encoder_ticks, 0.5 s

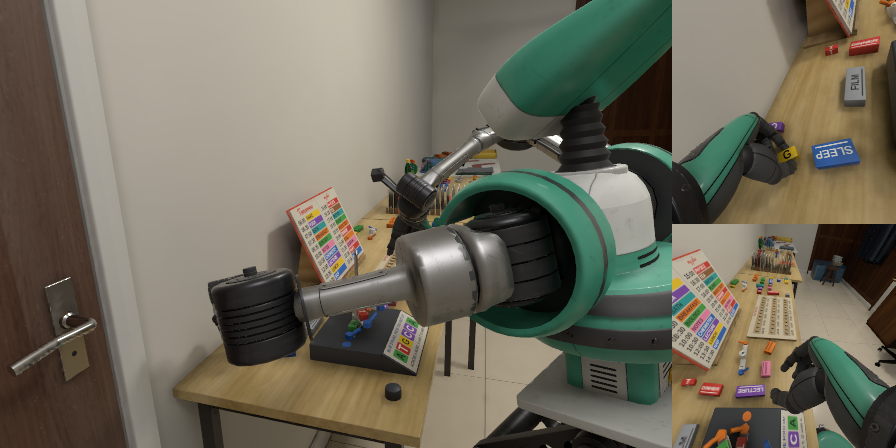R joints 128 21 -114 117 -102 100 -2, 482 -78 197, 47 9 -88, 20 -98 0, 17, tips 15 25 124, 15 70 125, 6 43 74, -10 40 66, -22 39 59. L joints 83 57 -91 81 90 -36 6, 613 262 15, -5 -16 -99, -94 33 0, 7, tips 16 -31 125, 15 -62 126, 6 -43 75, -10 -40 66, -21 -39 60. Torso joints 213. Base. Camera -171 680 519, 73 -64 -25, -66 -75 -4
3506,2289,752,3376,883,3191,2023,17,15,25,124,15,70,125,6,43,74,-10,40,66,-22,39,59,2994,2695,1010,2973,3069,1635,2112,7,16,-31,125,15,-62,126,6,-43,75,-10,-40,66,-21,-39,60,213,0,0,2048

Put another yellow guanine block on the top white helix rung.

3474,2280,693,3189,1004,3243,2124,17,16,25,124,15,69,125,6,44,74,-10,41,65,-21,39,59,3058,2728,1026,3054,3063,1561,2145,0,16,-39,123,16,-53,123,6,-43,72,-10,-40,63,-21,-39,57,213,0,0,2048
